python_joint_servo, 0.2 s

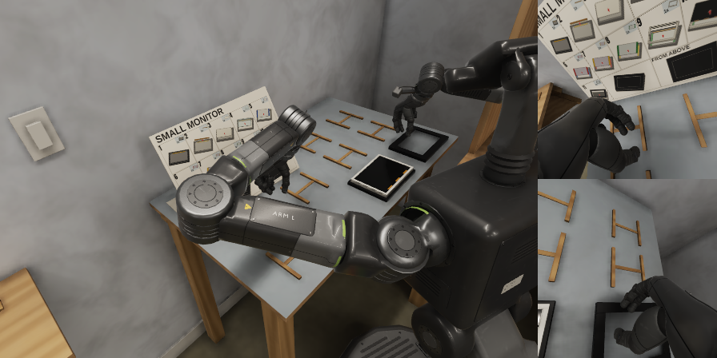R joints 100 57 -86 101 72 -83 54, 528 -292 75, -21 1 -98, 96 -18 -21, 32, tips 15 23 125, 23 70 126, 6 70 125, -10 40 66, -22 39 60. L joints 122 58 -101 123 -97 99 -76, 421 261 116, -16 -13 -98, -71 -67 21, 25, tips 15 -27 124, 24 -66 125, 6 -67 125, -10 -40 66, -21 -39 59. Torso joints 221. Base. Camera -223 548 706, 73 -30 -62, -43 -90 -7
right.servo_j([1.749, 0.994, -1.498, 1.769, 1.262, -1.457, 0.949])
right.gripper.move(0.032)
right.move_thumb(0.015, 0.023, 0.125)
right.move_index(0.023, 0.070, 0.126)
right.move_middle(0.006, 0.070, 0.125)
right.move_ring(-0.010, 0.040, 0.066)
right.move_little(-0.022, 0.039, 0.060)
left.servo_j([2.127, 1.010, -1.768, 2.143, -1.694, 1.732, -1.323])
left.gripper.move(0.025)
left.move_thumb(0.015, -0.027, 0.124)
left.move_index(0.024, -0.066, 0.125)
left.move_middle(0.006, -0.067, 0.125)
left.move_ring(-0.010, -0.040, 0.066)
left.move_little(-0.021, -0.039, 0.059)
torso.move(0.221)
base.move(0.000, 0.000, 0.000)

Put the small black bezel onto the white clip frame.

right.servo_j([1.713, 1.055, -1.480, 1.763, 1.257, -1.315, 0.738])
right.move_little(-0.021, 0.039, 0.060)
left.servo_j([2.134, 1.203, -1.766, 2.183, -1.829, 1.630, -1.682])
left.gripper.move(0.024)
left.move_index(0.024, -0.067, 0.125)
left.move_little(-0.022, -0.040, 0.059)
